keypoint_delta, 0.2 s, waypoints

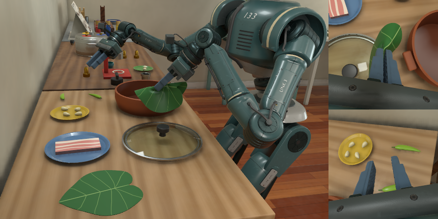R -273 322 1226, -61 61 -50, -63 1 78, 29. L 0 307 943, -65 75 12, 20 2 98, 3. Base. Camera 466, 2 38 93, 100 -5 0

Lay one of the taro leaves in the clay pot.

R500500500500500500500500500 L488500549511502523503502516 B500500500
